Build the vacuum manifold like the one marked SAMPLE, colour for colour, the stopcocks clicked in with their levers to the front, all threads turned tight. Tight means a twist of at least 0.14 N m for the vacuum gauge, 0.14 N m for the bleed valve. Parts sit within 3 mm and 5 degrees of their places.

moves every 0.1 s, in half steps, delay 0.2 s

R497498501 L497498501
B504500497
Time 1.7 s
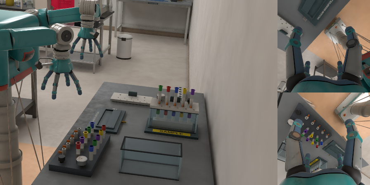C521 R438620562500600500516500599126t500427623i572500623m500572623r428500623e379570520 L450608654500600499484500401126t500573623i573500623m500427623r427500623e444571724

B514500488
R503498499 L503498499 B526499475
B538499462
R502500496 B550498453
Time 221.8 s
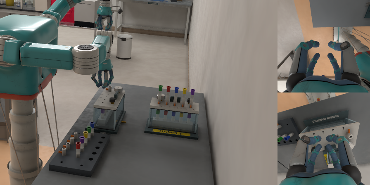C521 R470636623500600500590500544022t500482623i518500623m500518623r483500623e460587551 L462594745500600500559500419036t500525623i525500623m500475623r475500623e403564781

R462526404500486500500
R464526405498486499500
R464526405497488501500
R464528405499488502500
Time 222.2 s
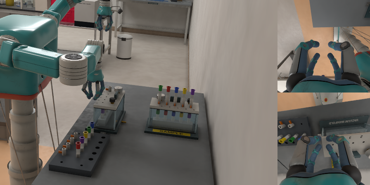C521 R463642602500600501585500552022t500482623i518500623m500518623r483500623e452590530 L462594745500600500559500419036t500525623i525500623m500475623r475500623e403564781

R464528405500488500500
R465530412500488500500
R469530422500488500500
R480526447
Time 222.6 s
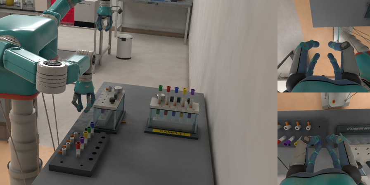C521 R456649581500600500580500560022t500482623i518500623m500518623r483500623e437591511 L462594745500600500559500419036t500525623i525500623m500475623r475500623e403564781

R490520469
R495510487499498502500
R497502497
hold
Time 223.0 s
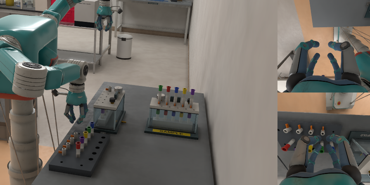C521 R451655569500600500577500564022t500482623i518500623m500518623r483500623e425591502 L462594745500600500559500419036t500525623i525500623m500475623r475500623e403564781

hold
hold
R499514502499500497500
R499534502499498497500
R498548499
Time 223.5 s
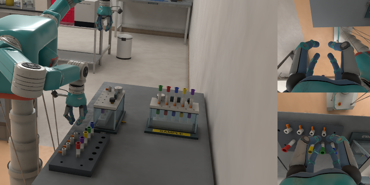C521 R451655569499600500576501565022t500482623i518500623m500518623r483500623e425591502 L462594745500600500559500419036t500525623i525500623m500475623r475500623e403564781

R498550499
R498540499
R497526501
R498512499
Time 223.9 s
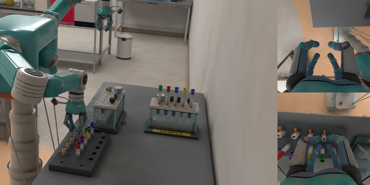C521 R451665569500600500576500565022t500482623i518500623m500518623r483500623e425597503 L462594745500600500559500419036t500525623i525500623m500475623r475500623e403564781

R500502500
hold
hold
Rt500504500i496500500m500497500r503500500
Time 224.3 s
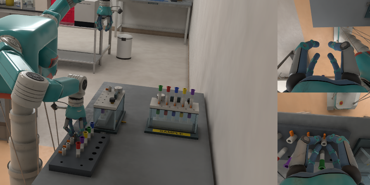C521 R451669569500600500576500565022t500482623i518500623m500518623r483500623e425599503 L462594745500600500559500419036t500525623i525500623m500475623r475500623e403564781

Ri495500500m500496500r504500500
Rt500504500i495500500
Rt500504500i495500500m500496500r504500500
Rt500504500i495500500m500496500r504500500
Rt500504500i494500500m500496500r505500500
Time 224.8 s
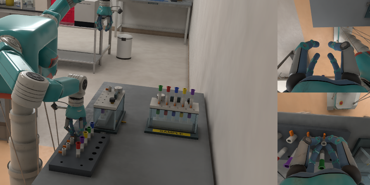C521 R451669569500600500576500565015t500486623i514500623m500515623r486500623e425599503 L462594745500600500559500419036t500525623i525500623m500475623r475500623e403564781

Rt500503498i493500496m500495497r506500497
Rt500511493i482500488m500483489r517500489
Rt500518487i472500478m500473480r527500479
Rt500520486i471500477m500472479r529500478
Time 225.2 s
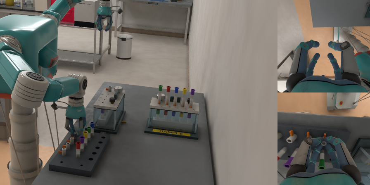C521 R451668569500600500576500565011t500488623i511500624m500513623r487500623e425599503 L462594745500600500559500419036t500525623i525500623m500475623r475500623e403564781

R498494499t500519487m500473480r528500479
R498476499m500473481r527500480
R499454502
R504430511
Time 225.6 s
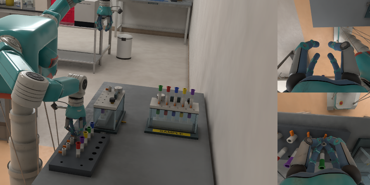C521 R451668569500600500576500565008t500490622i510500622m500511621r489500622e425599503 L462594745500600500559500419036t500525623i525500623m500475623r475500623e403564781

R509416524500498500500
R519416546500496500500
R525424566500494500500e566472549
R532436580500492500500
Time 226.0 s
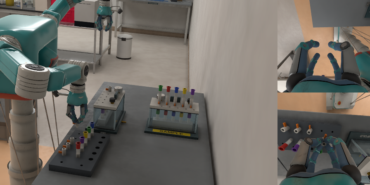C521 R452653572501600500575500566008t500490622i510500622m500511622r489500622e427592503 L462594745500600500559500419036t500525623i525500623m500475623r475500623e403564781

R535448588500492500500
R536456591502494501500
R537460593500494500500
R536464595500494500500
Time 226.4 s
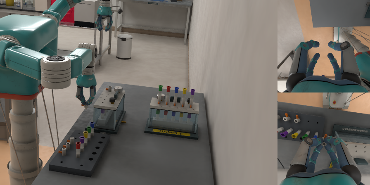C521 R459640590500600500572500570008t500490622i510500622m500511622r489500622e442588516 L462594745500600500559500419036t500525623i525500623m500475623r475500623e403563781

R538470596500494500500
R538474596501492498500
R538476596501492498500
R538478596501494498500
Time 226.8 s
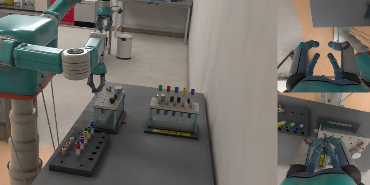C521 R467634610500600499568501573008t500490622i510500622m500511622r489500622e455586536 L462594745500600500559500419036t500525623i525500623m500475623r475500623e403563781

R536486595500494500500
R531510582
R525536562501496498500
R515542535
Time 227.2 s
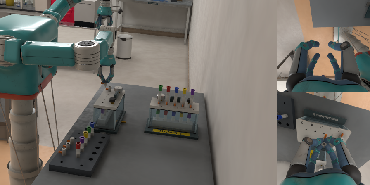C521 R475631631499600499564501577008t500490622i510500622m500511622r489500622e462584557 L462594745500600500559500419036t500525623i525500623m500475623r475500623e403563781

R505534513
R499516502
hold
hold
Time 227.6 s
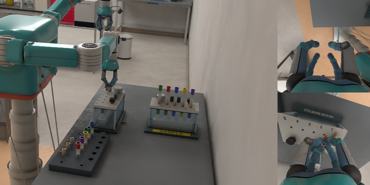C521 R478639637500600499564500577008t500490622i510500622m500511622r489500622e462588566 L462594745500600500559500419036t500525623i525500623m500475623r475500623e403563781

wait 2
R498500499500498500500
R496504500500492500500
R496508500500490500500
R496510500
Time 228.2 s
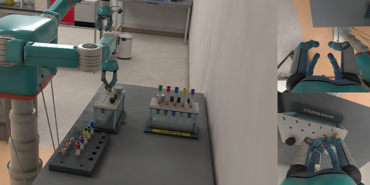C521 R478639637500600500563500578008t500490622i510500622m500511622r489500622e462588566 L462594745500600500559500419036t500525623i525500623m500475623r475500623e403563781

R498510499500498500500
R498508499
R498508499
R497508501
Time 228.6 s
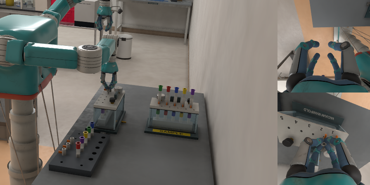C521 R477642637500600500559500580008t500490622i510500622m500511622r489500622e462590566 L462594745500600500559500419036t500525623i525500623m500475623r475500623e403563781

R497510501
R500510500
R500510500
R498512499
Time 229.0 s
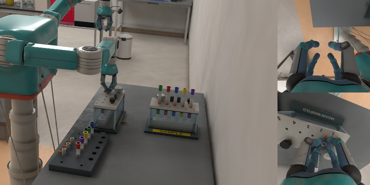C521 R477644637500600500559500580008t500490622i510500622m500511622r489500622e462591566 L462594745500600500559500419036t500525623i525500623m500475623r475500623e403563781

R498516499
R500520500
R501526498
R499530497
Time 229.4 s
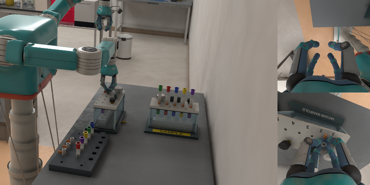C521 R477644637500600500559499580008t500490622i510500622m500511621r489500622e462591566 L462594745500600500559500419036t500525623i525500623m500475623r475500623e403563781

R502498501500500500500
R500498500
hold
R498500499500500500500
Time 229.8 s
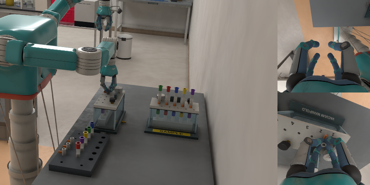C521 R477645637501600500559499580008t500490621i509500621m500511622r488500622e462591566 L462594745500600500559500419036t500525623i525500623m500475623r475500623e403564781

hold
hold
R496496498
R496494498
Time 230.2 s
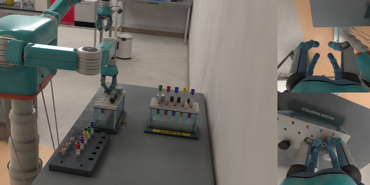C521 R478645638501600500559499580008t500490621i510500621m500511622r489500622e462591566 L462594745500600500559500419036t500525623i525500623m500475623r475500623e403564781

R498494499
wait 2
Rt500510495i484500491m500485492r515500492
Rt500501500i499500500m500499500r501500500
Rt500499500i501500500m500501500r499500500
Rt500498499i502500499m500502499r498500499
Rt500497499i503500499m500503499r497500499
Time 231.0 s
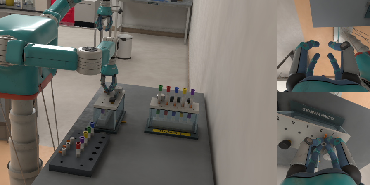C521 R478644637500600500559500580010t500489623i511500623m500512623r487500623e462591566 L462594745500600500559500419036t500525623i525500623m500475623r475500623e403563781

hold
hold
Rt500498501i503500501m500502501r499500501
R498488499t500497501i503500501m500502501r498500501
R496470498i503500501
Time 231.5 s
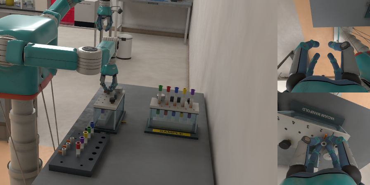C521 R478644637500600500559499580017t500486622i514500622m500516622r484500622e462591566 L462594745500600500559500419036t500525623i525500623m500475623r475500623e403563781

R492456488t500498501
R486454467499502502500
R478470442499506502500i501500500m500501500
R469496418500508500500t500499500
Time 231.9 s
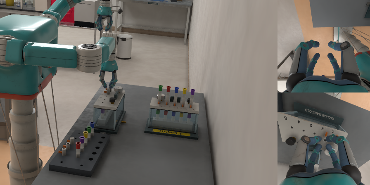C521 R477638635500600500559500580021t500483623i517500623m500517623r483500623e462588565 L462594745500600500559500419036t500525623i525500623m500475623r475500623e403563781

R464514405500508500500
R463520402500508500500
R462522404499508502500
R462522404499508502500
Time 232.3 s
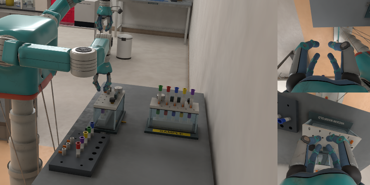C521 R471638618500600500564500577023t500482623i518500623m500518623r483500623e460587548 L462594745500600500559500419036t500525623i525500623m500475623r475500623e403563781

R463522402499508502500
R463522402500508500500
R462522404500508500500
R462522404499508502500
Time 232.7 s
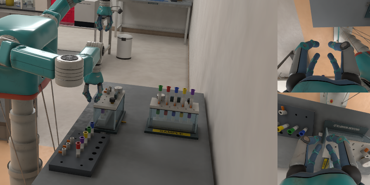C521 R463643597500600500568500573023t500482623i518500623m500518623r483500623e451590528 L462594745500600500559500419036t500525623i525500623m500475623r475500623e403563781

R462522404499510502500
R464522405500508500500
R465522407500508500500
R468524415498508499500
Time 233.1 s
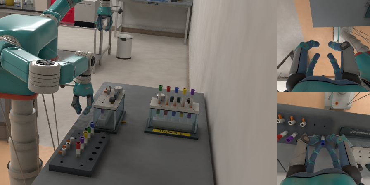C521 R455648576500600500573500568023t500482623i518500623m500518623r483500623e435590509 L462594745500600500559500419036t500525623i525500623m500475623r475500623e403563781

R475524434498506499500
R484520458
R493514477
R497506492
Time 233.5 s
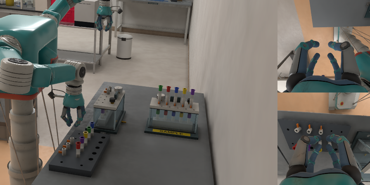C521 R450654560500600500576500565023t500482623i518500623m500518623r483500623e416587498 L462594745500600500559500419036t500525623i525500623m500475623r475500623e403563781

hold
hold
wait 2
R500514500
R497534501
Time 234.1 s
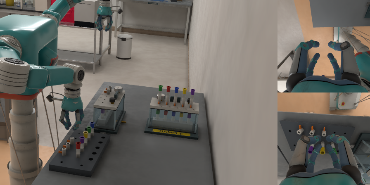C521 R449655558500600500576500565023t500482623i518500623m500518623r483500623e414587496 L462594745500600500559500419036t500525623i525500623m500475623r475500623e403563781

R497548501
R498550499
R500540500
R499526502502500501500
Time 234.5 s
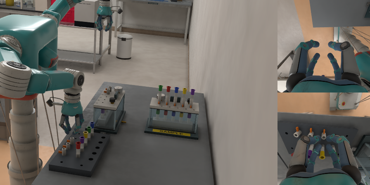C521 R449662558500600500576500565023t500482623i518500623m500518623r483500623e414590497 L462594745500600500559500419036t500525623i525500623m500475623r475500623e403563781

R498512499
R498502499
hold
hold
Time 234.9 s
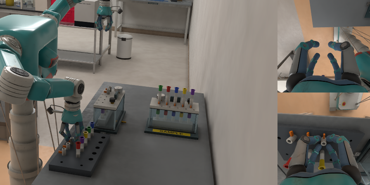C521 R449669558500600501576500565023t500482623i518500623m500518623r483500623e415594497 L462594745500600500559500419036t500525623i525500623m500475623r475500623e403563781

Rt500505500i496500500m500496500r504500500
hold
Rt500505500i496500500
Rt500505500i495500500m500496500r504500500
Rt500505500m500496500r504500500
